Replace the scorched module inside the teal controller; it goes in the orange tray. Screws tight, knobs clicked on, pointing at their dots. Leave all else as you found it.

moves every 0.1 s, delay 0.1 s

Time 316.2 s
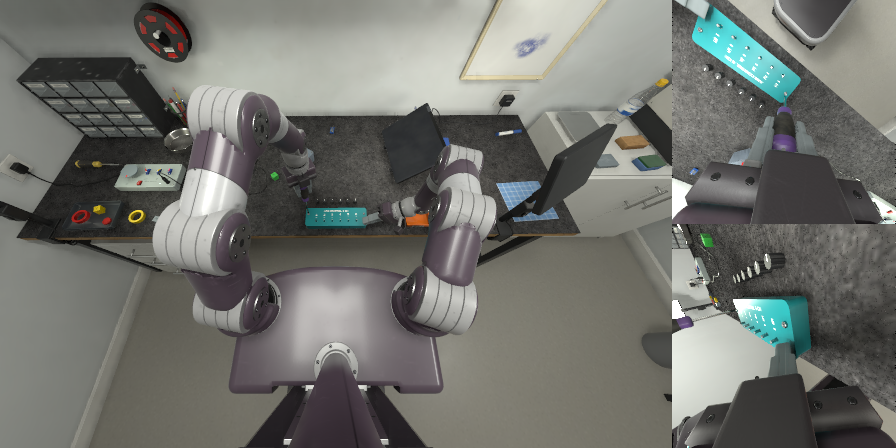C564 R528705352419558498558581502000e572604338 L473667362500600500411500454029e464557317 E500564

L500503500
L500505500500496500500
L500505500500476500500
L500505499500455500500
L500505499500446500500
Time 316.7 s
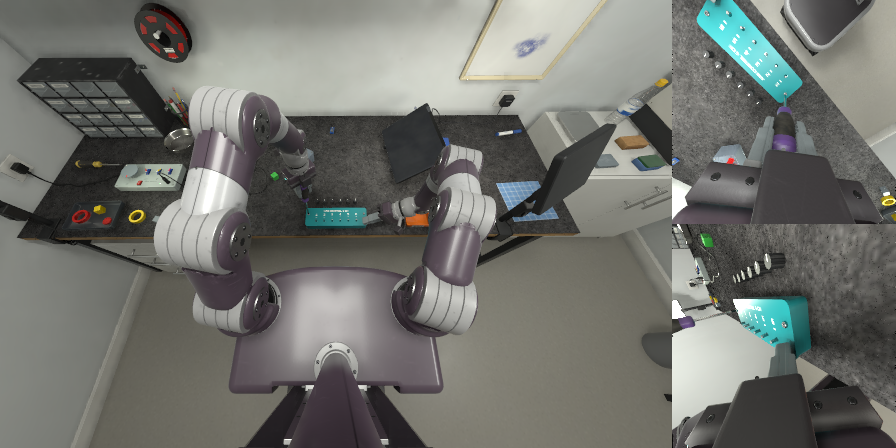C564 R528705352419558498558581502000e572604339 L473667362500600500433500426029e464557318 E500564

L500505499500444499500
L501505500500444499500
L501505500500444499500
L502504501500444499500
L502504501500444498500
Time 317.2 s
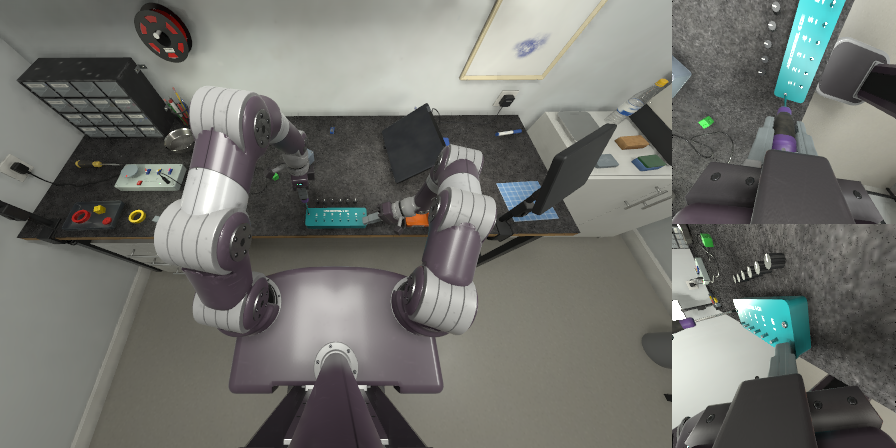C564 R528705352419558498558581502000e572604339 L473667362499600500534500406029e465557318 E500564

L501504502501444498500
L500504502501443499500
L500504501501443499500
L499504501501444499500
L499504500501444499500
